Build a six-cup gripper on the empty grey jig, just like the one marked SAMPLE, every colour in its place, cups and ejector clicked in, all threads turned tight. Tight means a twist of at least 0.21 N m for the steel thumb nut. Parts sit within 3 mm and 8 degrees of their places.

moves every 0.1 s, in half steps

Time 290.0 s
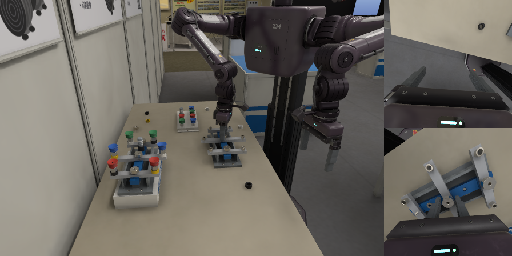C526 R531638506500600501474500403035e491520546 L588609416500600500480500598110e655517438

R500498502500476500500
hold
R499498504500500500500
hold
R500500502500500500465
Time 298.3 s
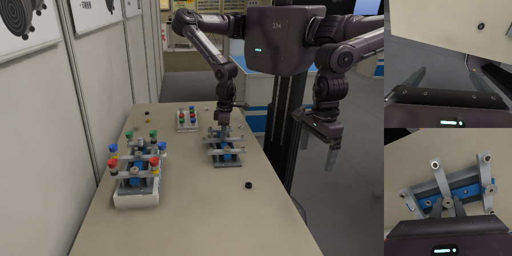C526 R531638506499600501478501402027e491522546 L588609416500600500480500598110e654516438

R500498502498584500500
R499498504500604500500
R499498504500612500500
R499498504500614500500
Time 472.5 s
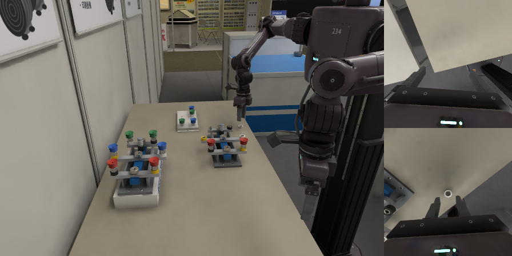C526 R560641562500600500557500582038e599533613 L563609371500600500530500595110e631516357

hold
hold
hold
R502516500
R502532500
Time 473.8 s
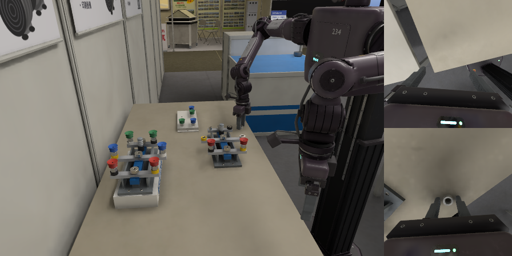C526 R560653562501600500557500582038e592535610 L563609371500600500530500595110e631517357

hold
R500498500500500500462
hold
hold
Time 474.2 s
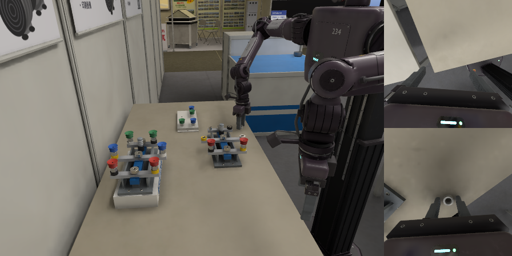C526 R560653562501600500557500582033e591535610 L563609371500600500530500595110e631516357

hold
hold
hold
R502498500
R498486498
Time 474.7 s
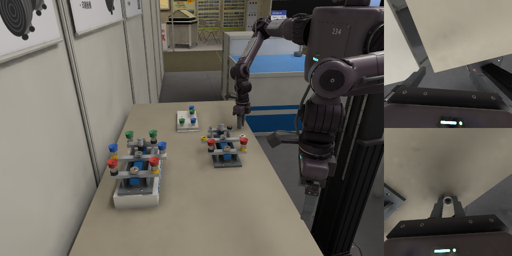C526 R560653562501600500557500582024e591535610 L563609371500600500530500595110e631516357

R491472493
R475458480
R457448465
R437446450
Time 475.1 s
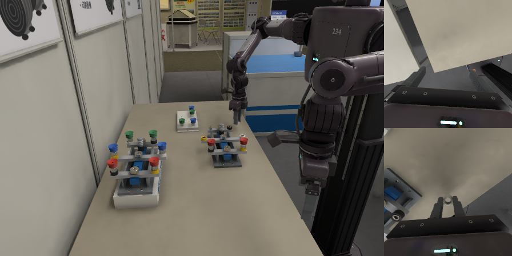C526 R553643557500600500557500582024e589534610 L563609371500600500530500595110e631516357

R424448440
R421448437
R421450437
R422452440500500502500
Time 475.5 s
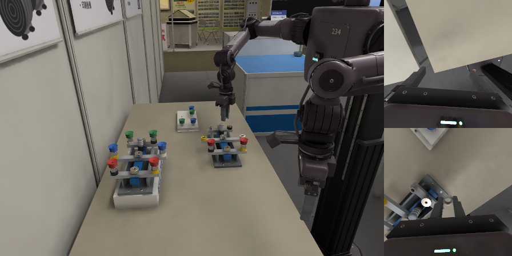C526 R534632543501600500557500582024e573533601 L563609371500600500530500595110e631516357

R424452440
R431460447
R442472455
R460488470
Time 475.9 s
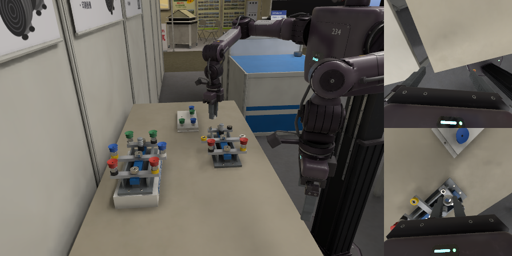C526 R521625532500600500557500582024e561531590 L563609370500600500530500595110e632516357

R476500482
R491502493
hold
hold
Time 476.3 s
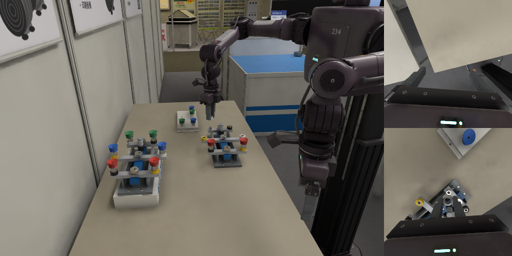C526 R518625530500600500557500582024e558532587 L563609371500600500530500595110e632517357

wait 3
R502500502
hold
hold
R502500502
hold
hold
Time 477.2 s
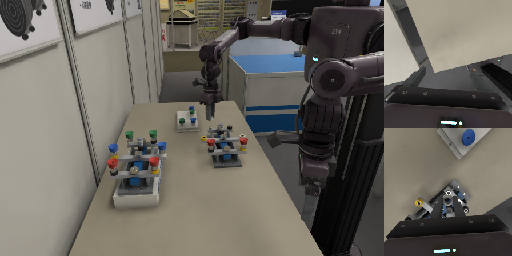C526 R518625530500600500557500582024e558532587 L563609371500600500530500595110e632517357

hold
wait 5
R504516503
R506534503
R506542503
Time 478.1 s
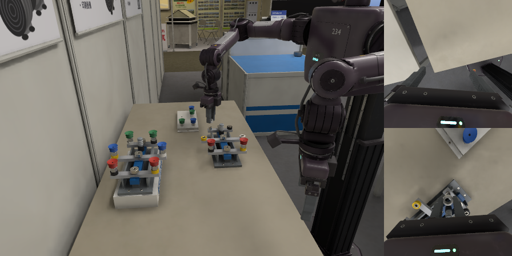C526 R518630530500600500557500582024e558533587 L563609371500600500530500595110e632517357

R502542502
R502534500
R502522500
R502516502
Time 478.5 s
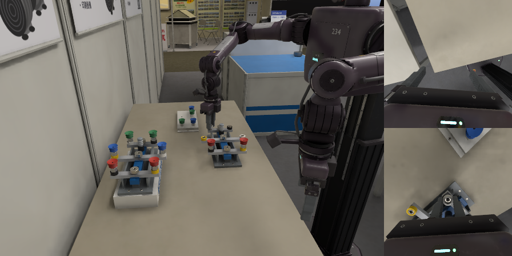C526 R518637530500600500557500582024e557536585 L563609371500600500530500595110e632516357

R502514502
R502508500
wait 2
R502500500500500500523
hold
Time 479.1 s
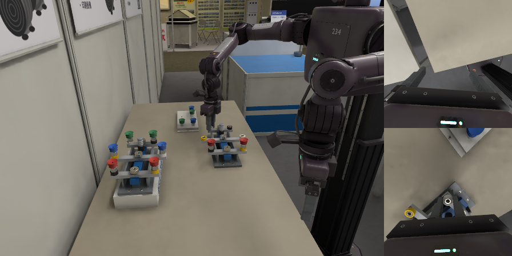C526 R518638530500600500557500582024e557537585 L563609371500600500530500595110e632516357

hold
hold
hold
hold
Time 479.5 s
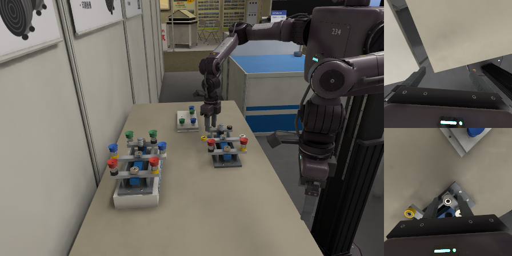C526 R518639530500600500557500582047e557537585 L563609371500600500530500595110e632517357

hold
hold
R501492506
R498478514
R493470535e508480513
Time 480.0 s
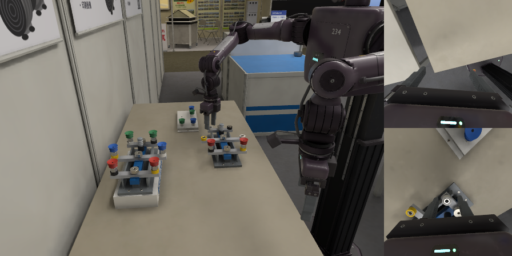C526 R517636532500600500557500582047e557536586 L563609370500600500530500595110e632517357

R484472568
R475480595
R470490615
R467496622
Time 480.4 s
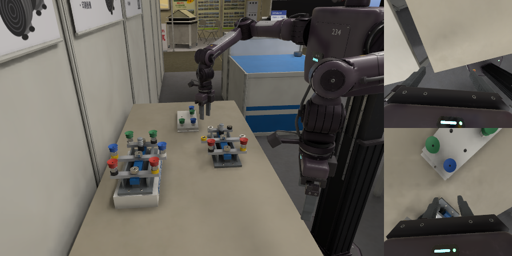C526 R512632554500600500557500582047e565533594 L563609371500600500530500595110e632517357

R465498622
R465498622
R467498620502500500500e501494504
R467498620
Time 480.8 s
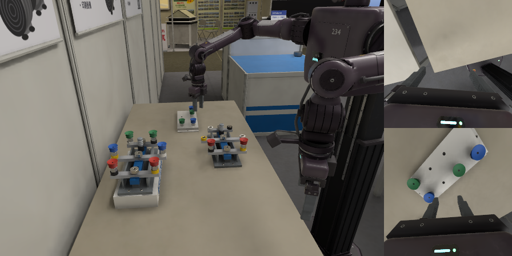C526 R504632581500600500557500582047e569532598 L563609371500600500530500595110e632517357

R465498620
R471502613
R475504597
R481506574
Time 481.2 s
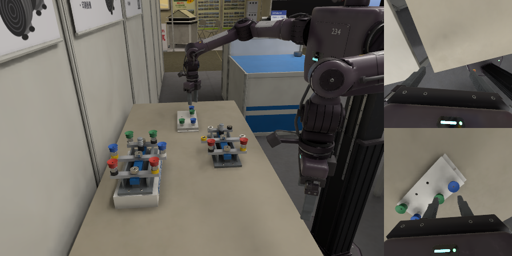C526 R497633604500600500557500582047e566534595 L563609371500600500530500595110e632517357

R487512547
R494510523
R501504508
hold
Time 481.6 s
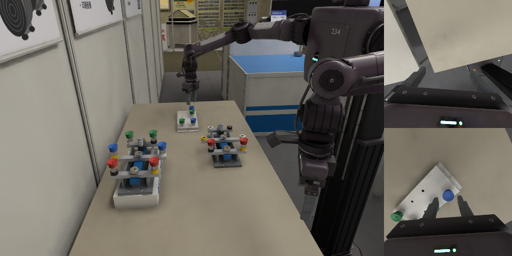C526 R495635609500600500557500582047e562536591 L563609371500600500530500595110e632517357

hold
hold
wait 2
R503496496
R505496495
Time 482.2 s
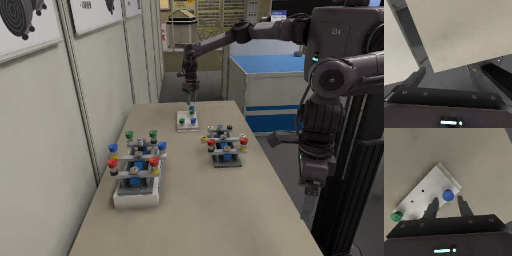C526 R495635609500600500557500582047e562536591 L563609371500600500530500595110e632517357

hold
hold
hold
R502514500
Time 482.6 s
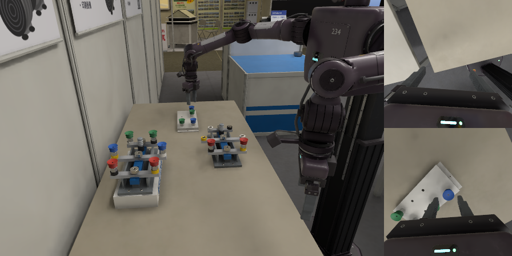C526 R496635609500600500557500582047e563536592 L563609371500600500530500595110e632517357

R504530501
R506542501
R504542501
R502534498
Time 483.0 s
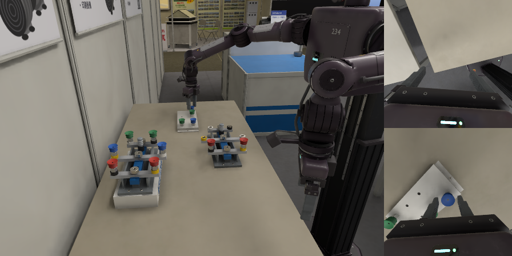C526 R496644609500600500557500582047e561541589 L563609371500600500530500595110e632517357

R502522498
hold
R504500501
hold
R504498499
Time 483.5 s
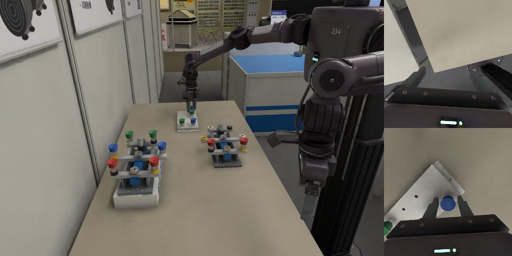C526 R496647609500600500557500582047e560543587 L563609371500600500530500595110e632517357

hold
R502498498500500500460
R502498498500500500460
R504498499500500500460
R504496499500500500460
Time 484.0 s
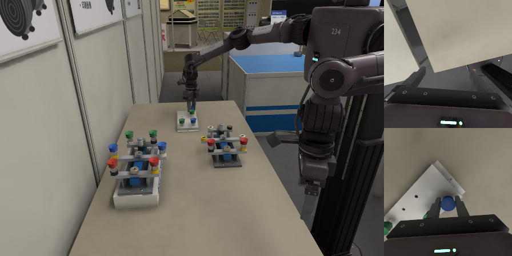C526 R496647609500600500557500582034e560543587 L563609371500600500530500595110e632517357

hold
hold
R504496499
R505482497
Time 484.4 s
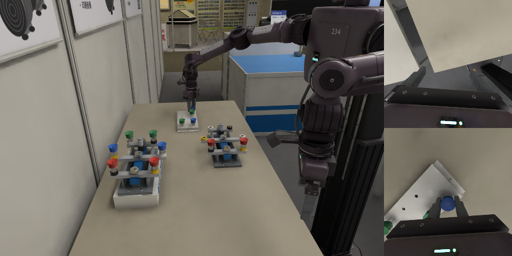C526 R496646609500600500557499582032e560543588 L563609371500600500530500595110e632517357

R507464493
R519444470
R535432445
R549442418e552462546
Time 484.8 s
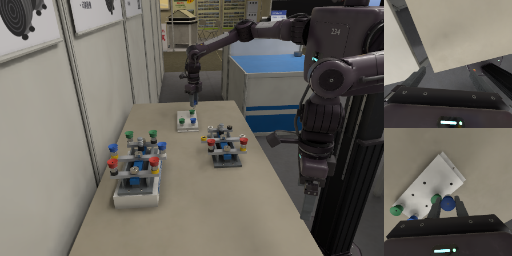C526 R500634601500600501557500582033e567535596 L563609371500600500530500595110e632517357

R558462400498500500500e545478535
R561476392e533490525
R561482390e522494515
R563484390
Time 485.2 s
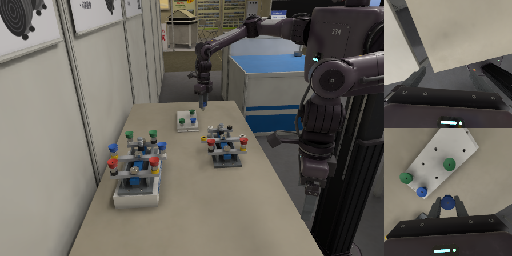C526 R513629577500600500557500582032e576532603 L563609371500600500530500595110e632517357

R563484390
R563484390
R563484390
R561484392
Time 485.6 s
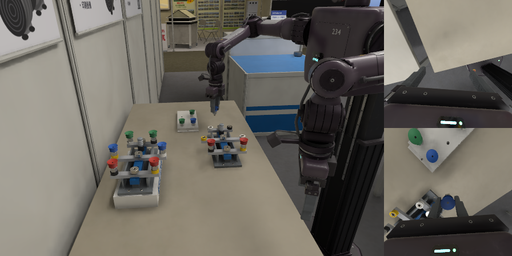C526 R527626553500600500557500582032e576532603 L563609371500600500530500595110e632517357

R561482392e460494474
R561482390e451492464
R561482392e442498453
R563484392e436488440 Le496498501
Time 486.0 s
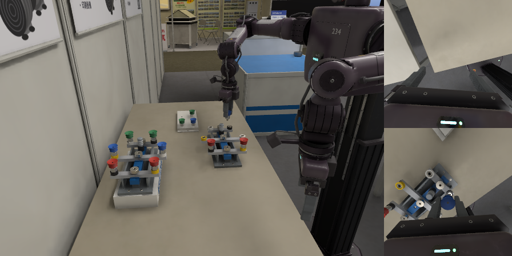C526 R540622529500600500557500582032e566531596 L563609371500600500530500595110e631516357

R561484394e431472425
R555488407e437466424
R546494424
R532504446
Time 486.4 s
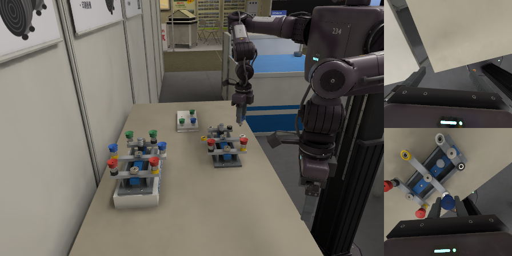C526 R551620509500600500557500582032e553526580 L563609370500600500530500595110e631516357

R521510469
R508506487
hold
R502500502
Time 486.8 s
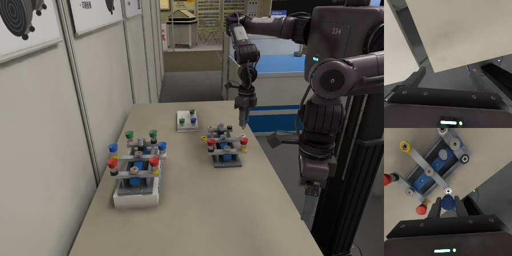C526 R552622506500600500557500582032e550527575 L563609371500600500530500595110e631516357

hold
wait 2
R501500504
R501500506
hold
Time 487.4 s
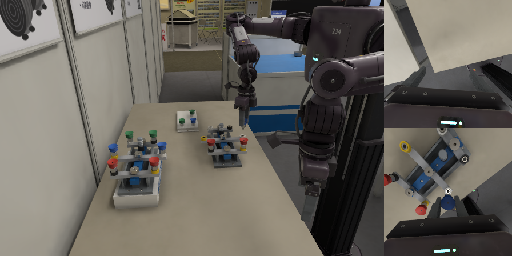C526 R552622507500600500557500582032e550527575 L563609370500600500530500595110e631516357

hold
hold
hold
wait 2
R502516502
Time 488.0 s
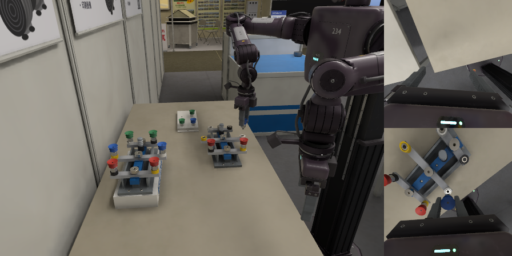C526 R552622507500600500557500582032e550527576 L563609370500600500530500595110e631516357

R502532502
R502536502500500502500
R502530500
R502524502
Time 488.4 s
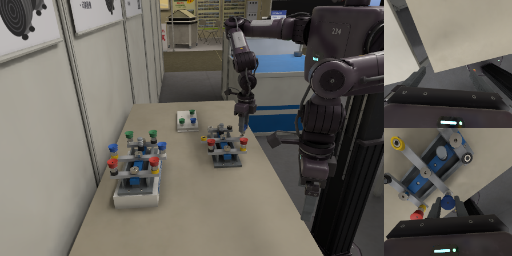C526 R552630507500600500557500582032e550531574 L563609370500600500530500595110e631516357

R502518502
R502508502
hold
hold
R502504502
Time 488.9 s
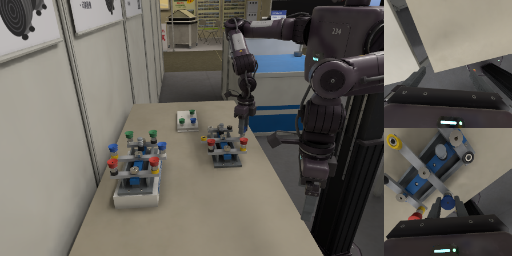C526 R552632507499600500557500582032e550532574 L563609370500600500530500595110e631516357

R502508502
R502512502
R502514502
R500518502
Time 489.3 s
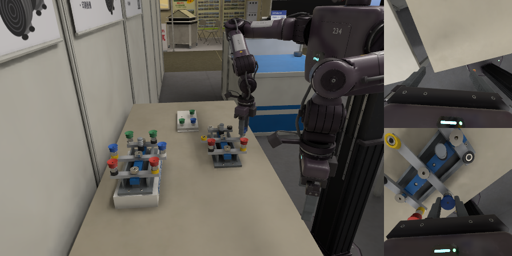C526 R552633507499600500557500582032e549533574 L563609370500600500530500595110e631516357

R500520502
hold
hold
R500510502e497498495
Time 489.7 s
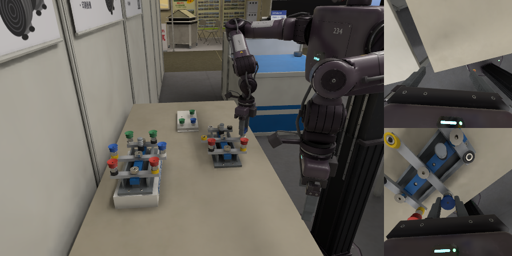C526 R553633507499600500557501582032e549533574 L563609370500600500530500595110e631516357

R500502502
R500496502
R500494502
hold
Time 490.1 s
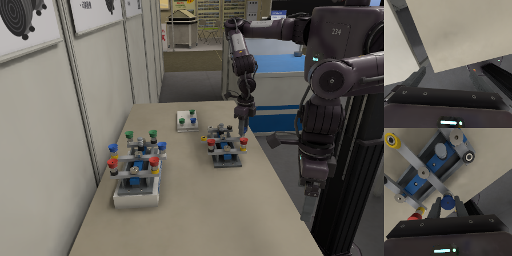C526 R552632507500600500557500582032e549532573 L563609370500600500530500595110e631516357

hold
R502496502
hold
R502496502500500502515
R502498502
R502500502
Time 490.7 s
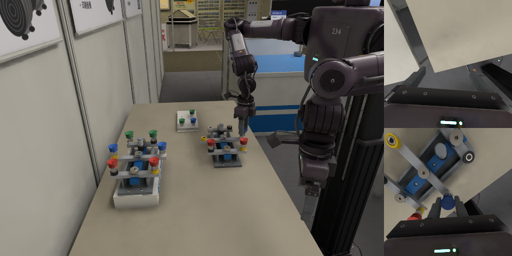C526 R552632507500600500557500582032e549532573 L563609370500600500530500595110e632516357

hold
hold
hold
hold
